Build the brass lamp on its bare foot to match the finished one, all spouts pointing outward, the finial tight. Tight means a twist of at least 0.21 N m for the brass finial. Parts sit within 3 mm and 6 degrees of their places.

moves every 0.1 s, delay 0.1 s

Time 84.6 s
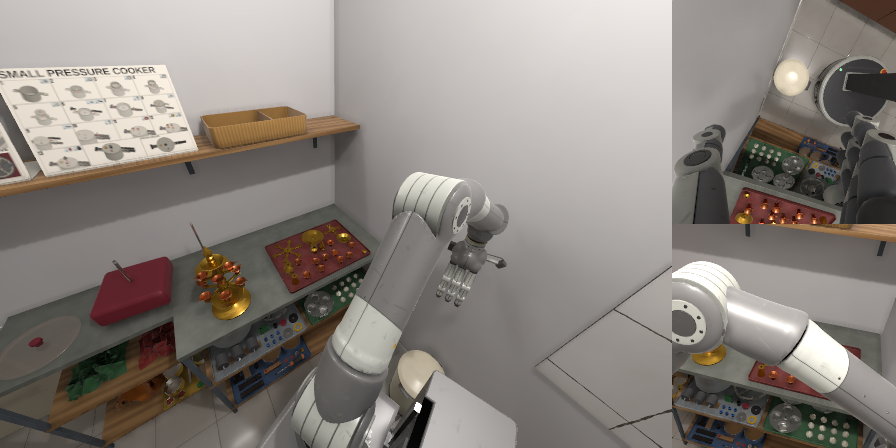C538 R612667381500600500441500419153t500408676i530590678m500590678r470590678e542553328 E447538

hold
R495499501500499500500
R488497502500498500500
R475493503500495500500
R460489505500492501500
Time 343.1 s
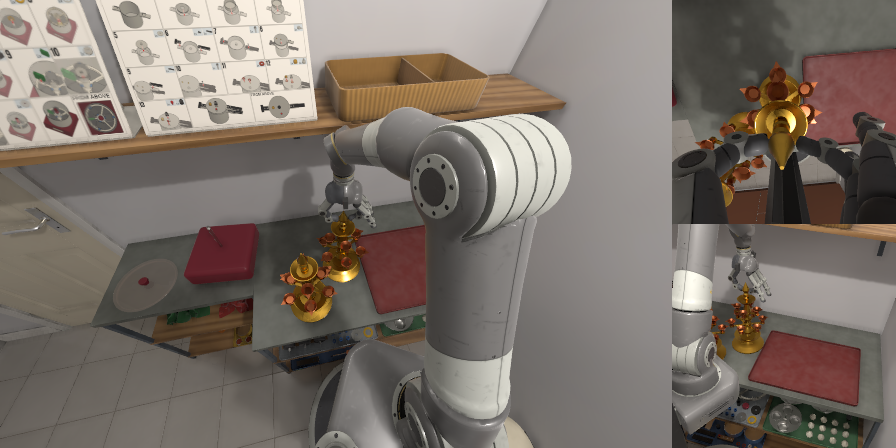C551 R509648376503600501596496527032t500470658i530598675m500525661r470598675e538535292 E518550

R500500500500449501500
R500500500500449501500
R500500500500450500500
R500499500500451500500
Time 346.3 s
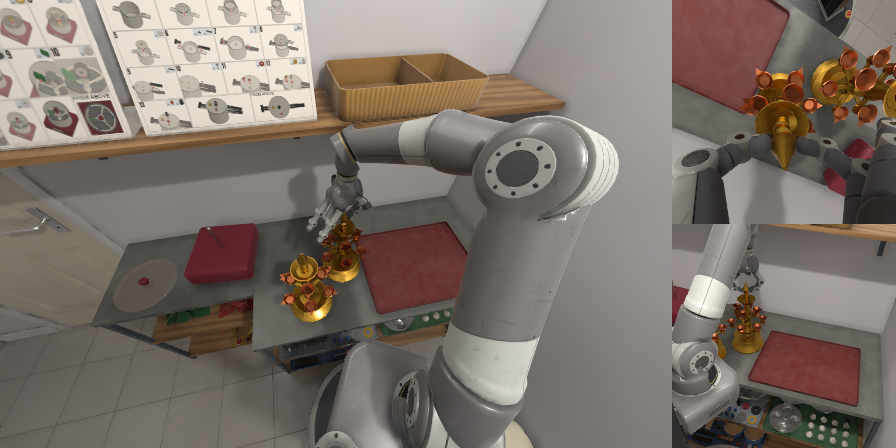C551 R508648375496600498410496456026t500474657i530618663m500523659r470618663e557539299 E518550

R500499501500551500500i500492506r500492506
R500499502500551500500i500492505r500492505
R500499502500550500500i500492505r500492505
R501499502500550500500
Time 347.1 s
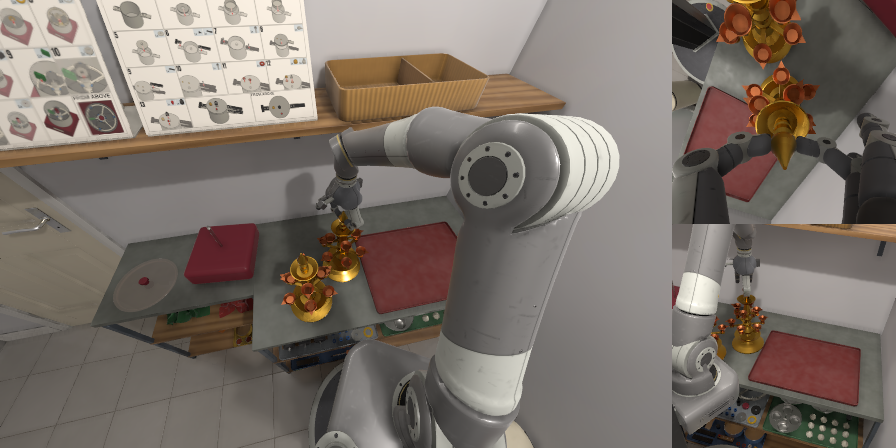C551 R508648376498600503453496588025t500474658i530601674m500523660r470601674e547535293 E518550

R502499502500549500500
R503499501500550500500i500497501r500497501
R503500501500551500500i500496501r500496501
R503500501500551500500
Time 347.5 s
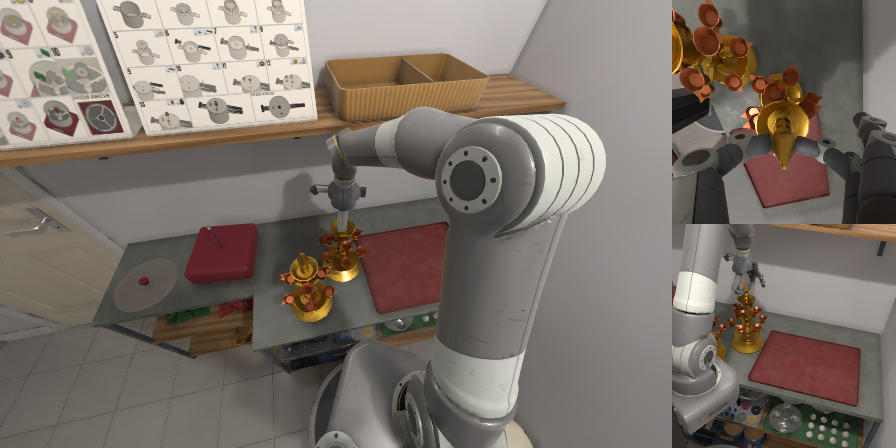C551 R509648376501600504527496596025t500474658i530597675m500523660r470597675e543534292 E518550

R503499500500551500500e494501501
R503500500499551500500
R503500500500550500500
R503499499500550500500
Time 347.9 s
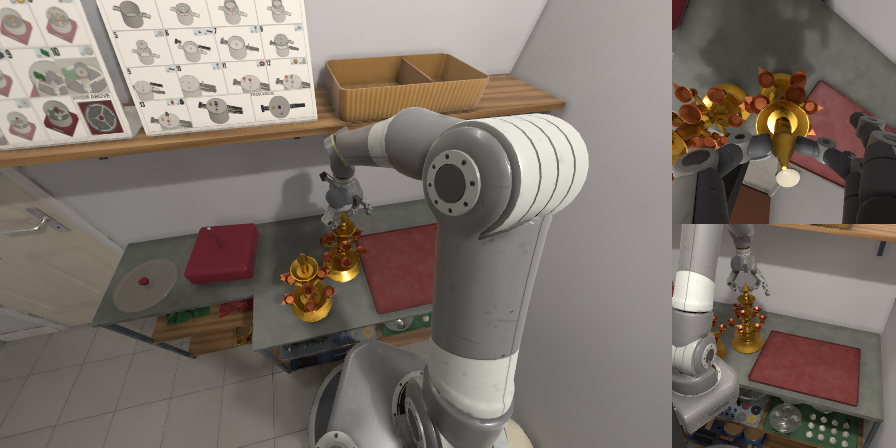C551 R509648376503600501587497549025t500474658i530594676m500522660r470594676e539535292 E518550

R502500499500552500500
R502500499500553500500
R502499499500553500500
R502500499500553500500
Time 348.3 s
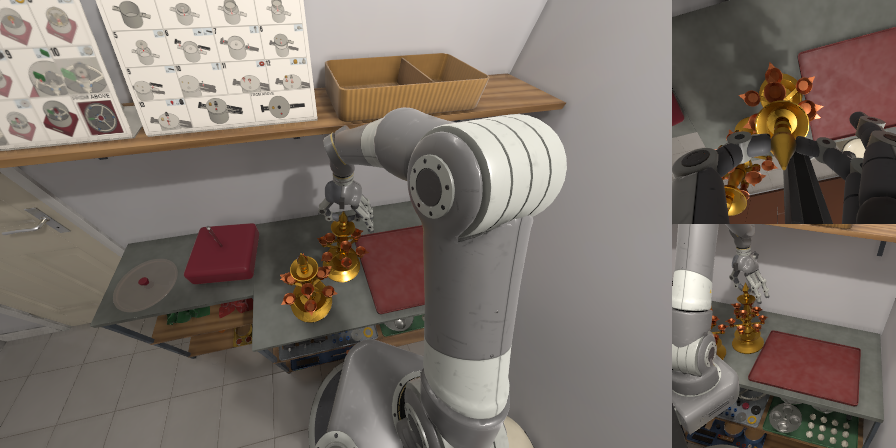C551 R509648375503600499596497472025t500474658i530594676m500522660r470594676e535535292 E518550

R501500499500553500500
R501499499499552500500
R501500499499545500500
R501500499500535500500
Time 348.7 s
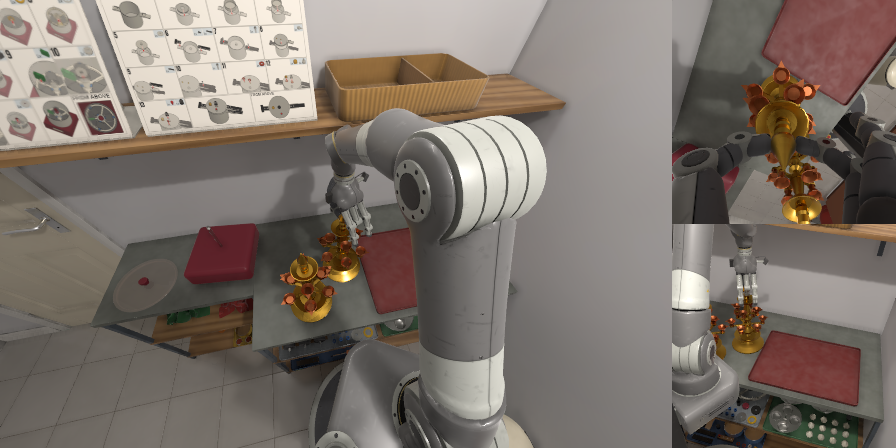C551 R509648375501600497547496412026t500474658i530594676m500522660r470594676e531536292 E518550

R501499499500520500500
R501499499500507500500
hold
hold
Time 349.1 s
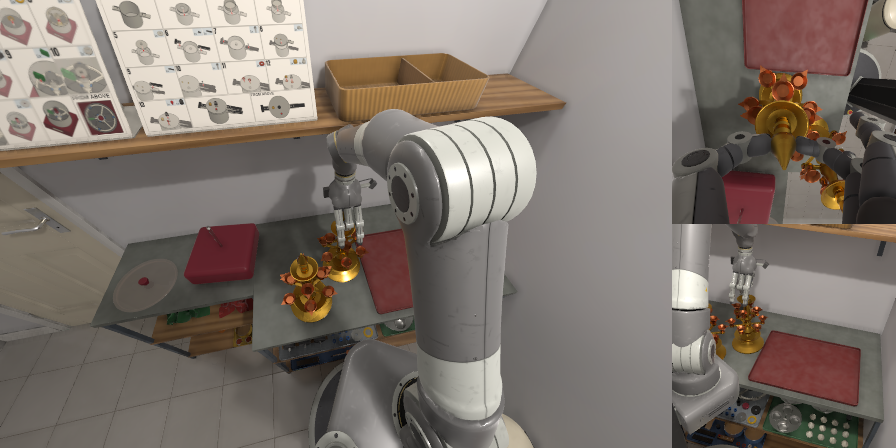C551 R509648375500600497523497403025t500474658i530594676m500522660r470594676e531536291 E518550

R501500499500494500500t500504498m500493497
R501500499500488500500t500501500m500499500
R501499499500478500500t500499500m500501500
R501500500500467500500t500498500m500503500
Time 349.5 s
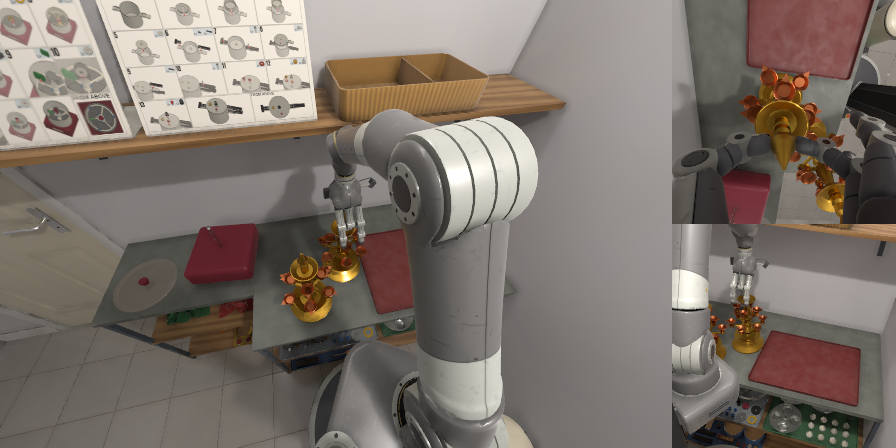C551 R509648375501600497535497406027t500473658i530594676m500523660r470594676e531536291 E518550

R500500500500457500500
R500500500500450500500
R500500500500447500500i500502499m500501500r500502499
R501500500500447500500
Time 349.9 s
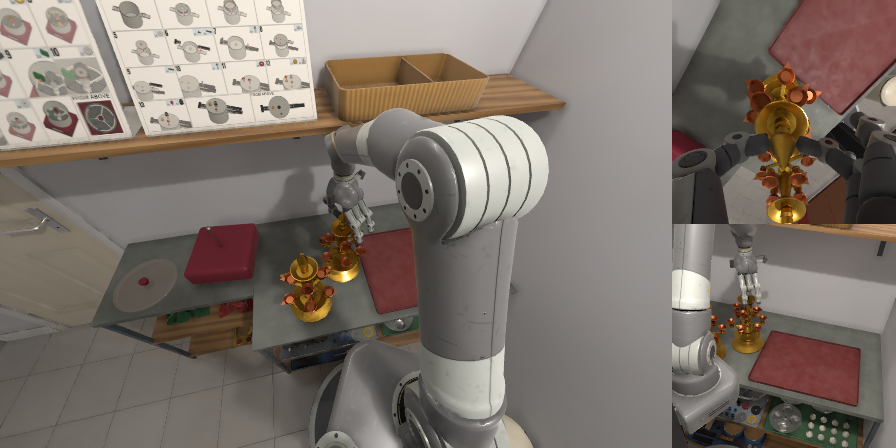C551 R509648375503600498586496450032t500471658i530594676m500525660r470594676e534536292 E518550

R501499500500448501500
R500499500500448501500
R500499501500449500500t500500499
R501500500500450500500
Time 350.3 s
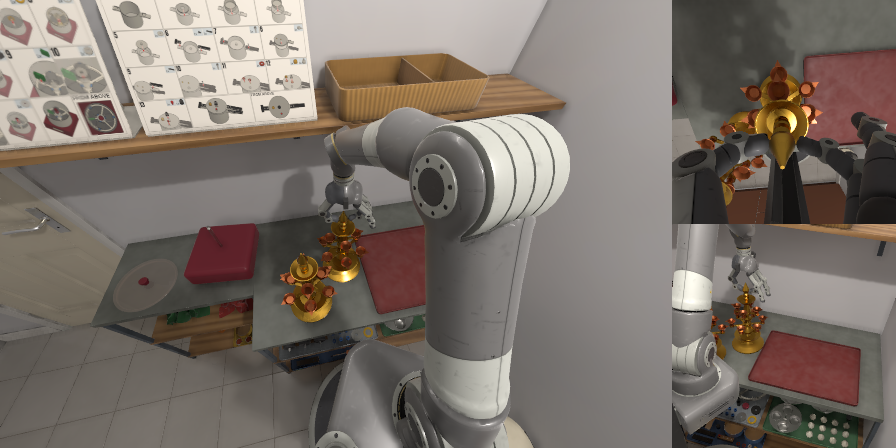C551 R509648376503600501596497528032t500470658i530596675m500526660r470596675e538535292 E518550

R500500500500450500500
R500500500500450500500
R500500501500450501500
R500500501500451501500e514500503
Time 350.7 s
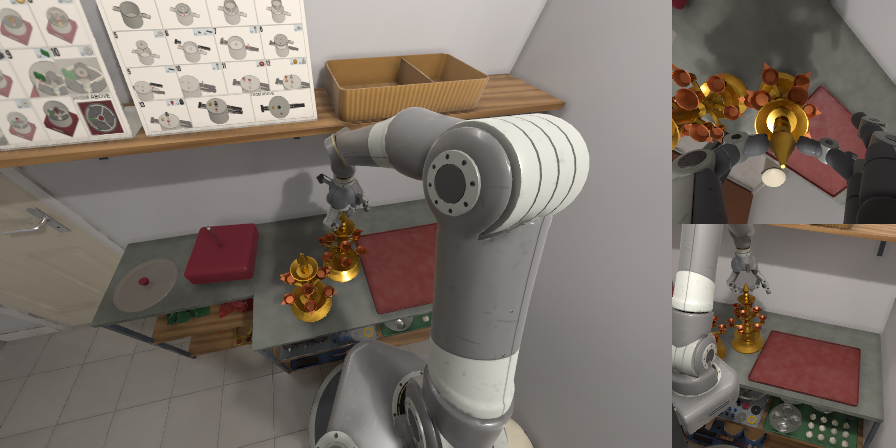C551 R509648376502600503549497587032t500470657i530596675m500526660r470596675e542535292 E518550

R500500500500451500500
R500500500500450500500t500501501
R499500500500450500500
R499500500500450500500
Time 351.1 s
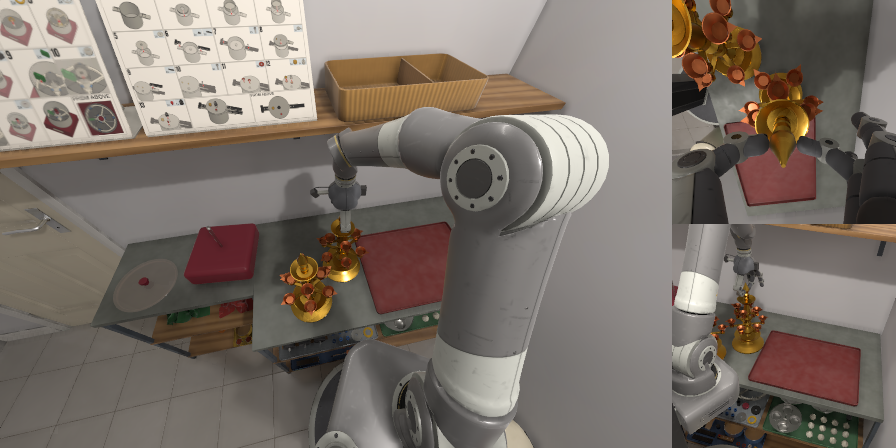C551 R509648376499600503475497597032t500470658i530596675m500526660r470596675e548535294 E518550

R500500500500455500500
R500500500500462500500
R500500499500474500500
R500500499500489500500i500504498r500504498
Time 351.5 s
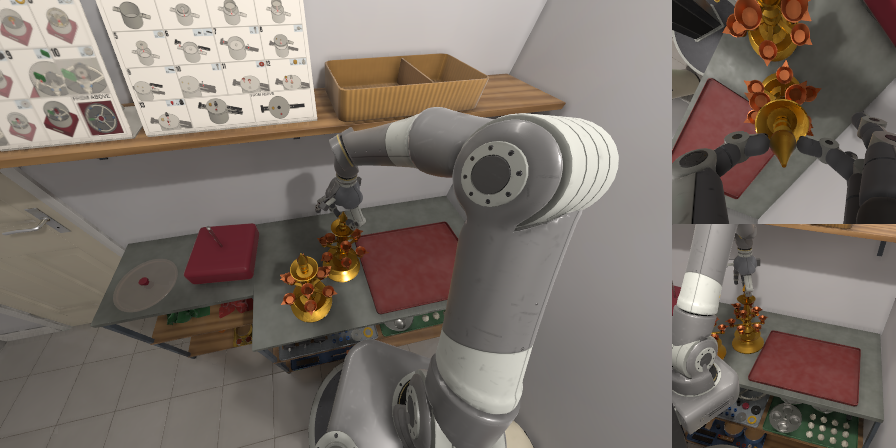C551 R508648376497600502422496562032t500471658i530596675m500526660r470596675e551536295 E518550

Ri500507497r500507497
Ri500514493r500514493
Ri500515491r500515491
R500499500500501500500t500505500i500521485m500495500r500521485
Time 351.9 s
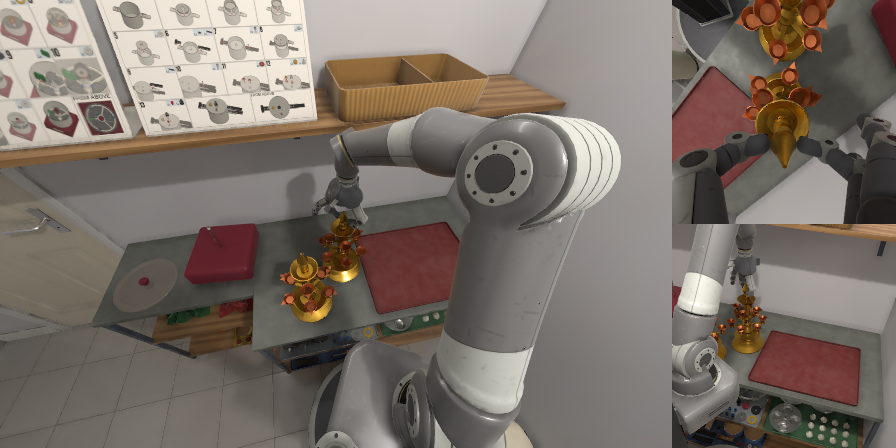C551 R508648376497600502419496558032t500471658i530606670m500526660r470606670e551536295 E518550

R500499500500503500500
R500500500500506500500t500502500m500495500
R500500500500510500500t500502498i500503498m500496497r500503498
R500500500500519500500t500507495i500496504m500488493r500496504
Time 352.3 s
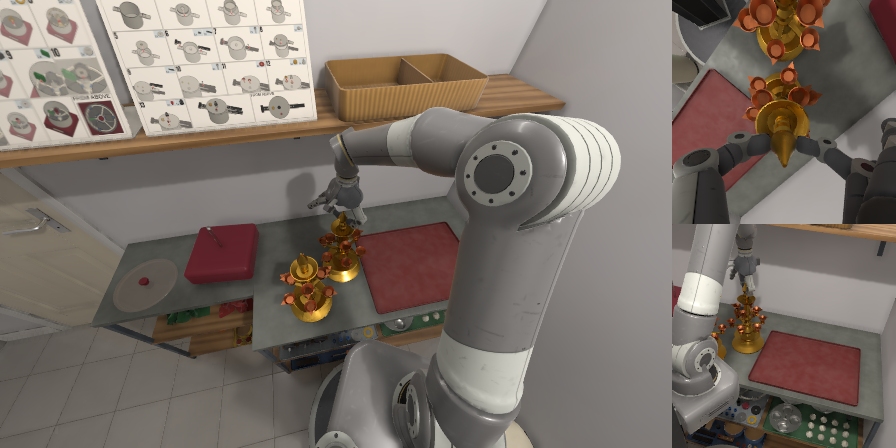C551 R508648376497600502423496564028t500473659i530624657m500523661r470624657e550536295 E518550

R500500500500530500500t500513493i500493506m500480489r500493506
R501500500500537500500t500513493i500493506m500479489r500493506
R501499500500539500500t500514494i500492506r500492506
R501499500500540500500i500492506r500492506
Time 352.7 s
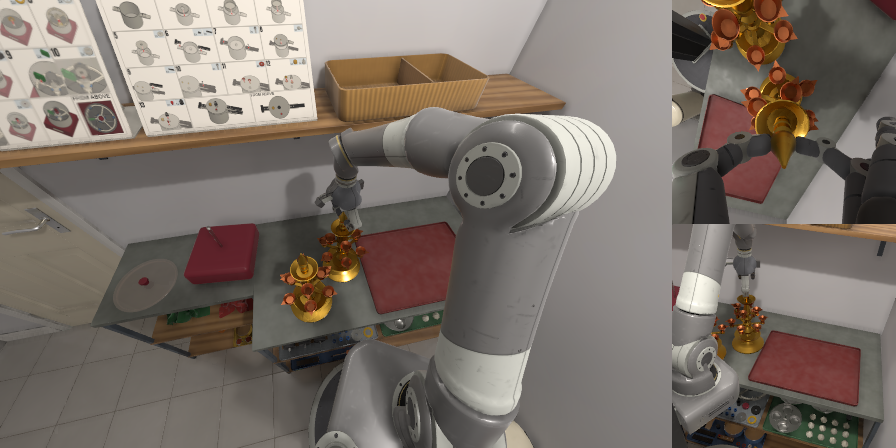C551 R509649376499600503461497592025t500474657i530618663m500522659r470618663e547535294 E518550

R501499501500540500500i500492506r500492506
R501499501500540500500i500492505r500492505
R501499501500540500500i500493505r500493505
R501499501500539500500
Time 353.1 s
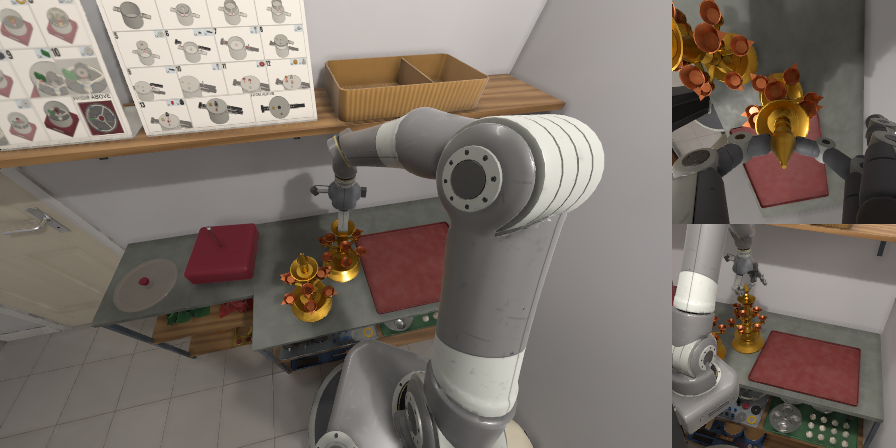C551 R509649376501600503521497598025t500474658i530608670m500522659r470608670e543535293 E518550

R501499501500539500500i500496502r500496502
R501499501500540500500i500501499r500501499
R501499501500540500500
R501499501500540500500i500498501r500498501
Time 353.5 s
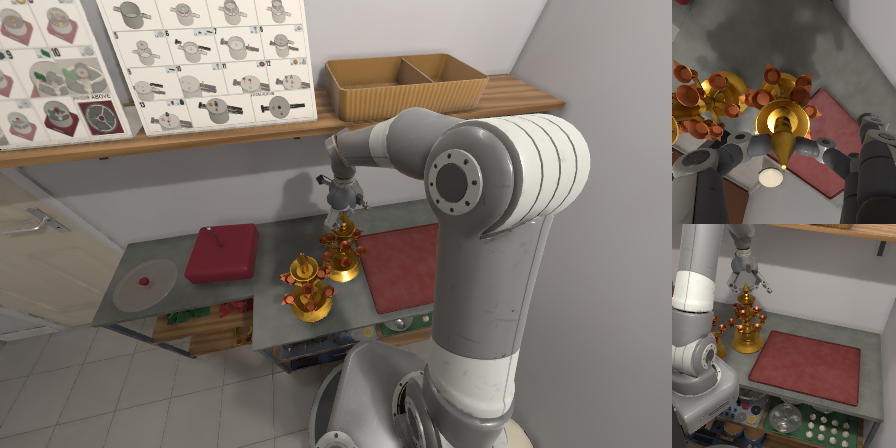C551 R509649376502600502573497568025t500474658i530605672m500522659r470605672e540535292 E518550

R501499501500541500500
R501499501500539500500
R502499501500536500500
R502499501500533500500i500498501r500498501
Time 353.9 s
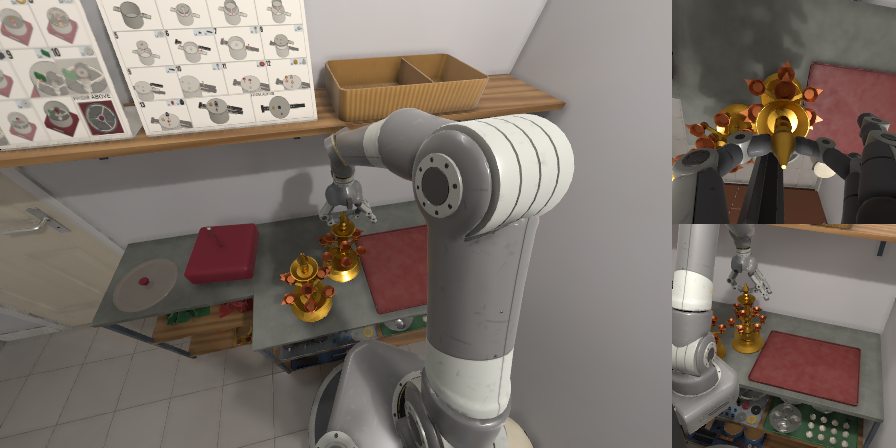C551 R509649375503600500599497515025t500474658i530602673m500522659r470602673e537535292 E518550

R502499501500529499500
R502499501500525499500
R502499501500521500500i500498501r500498501e501501501
R502499501500517500500
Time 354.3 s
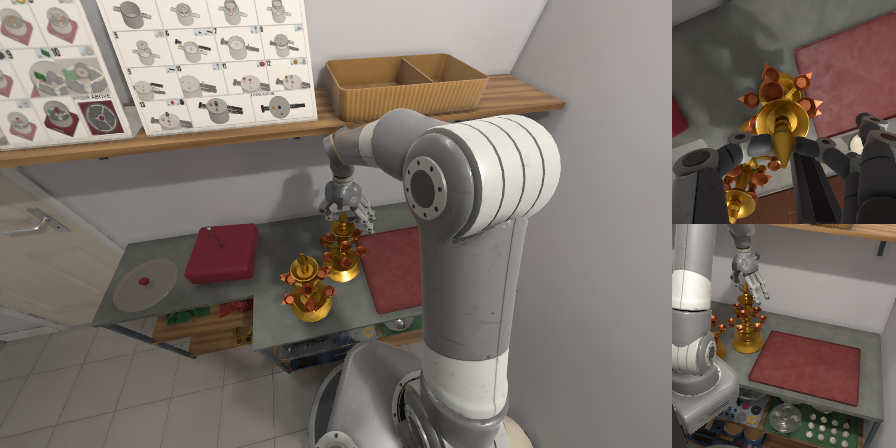C551 R509649375503600499597497474025t500474658i530601674m500522659r470601674e535535292 E518550

R502499501500513500500
R502499501500509500500
hold
hold
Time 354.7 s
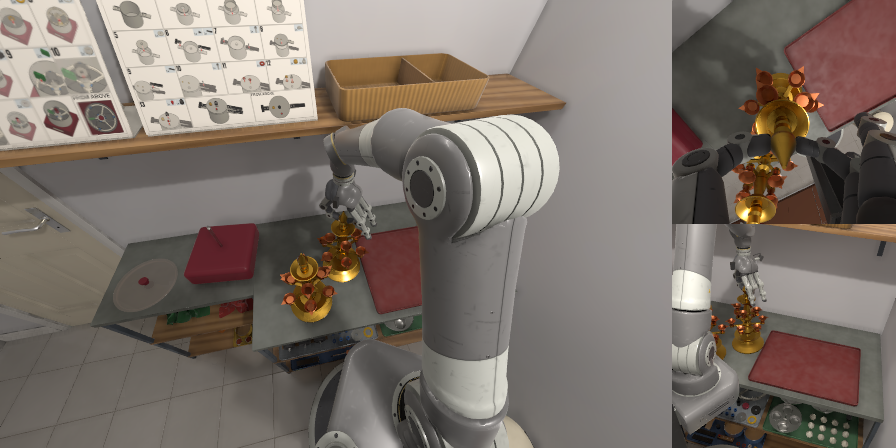C551 R509648375503600499591497459025t500474658i530600675m500522659r470600675e535535292 E518550

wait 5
Rt500507497m500489496
Rt500499500m500499500
Rm500501500
hold
hold
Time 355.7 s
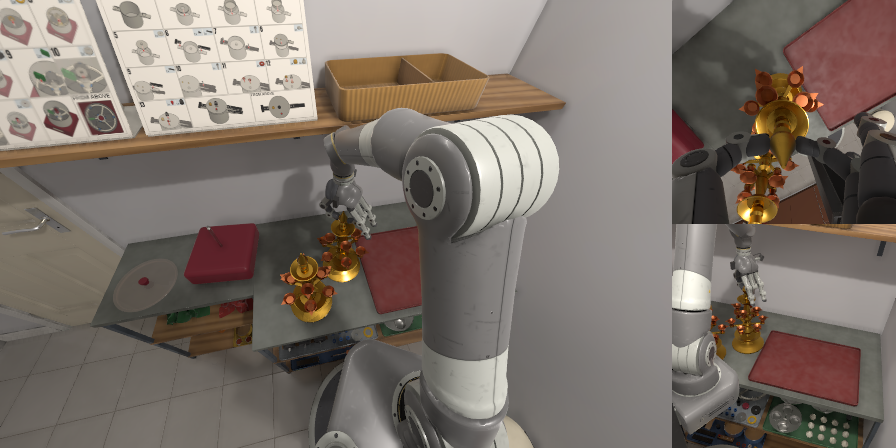C551 R509648375503600499591497459029t500472658i530600675m500523660r470600675e535535292 E518550

hold
Rt500492500i500507496m500509499r500507496
R501499500t500485506i500515491m500520509r500515491
R501498500t500475516i500519487m500524517r500519487
Rt500485515i500516488m500515515r500516488
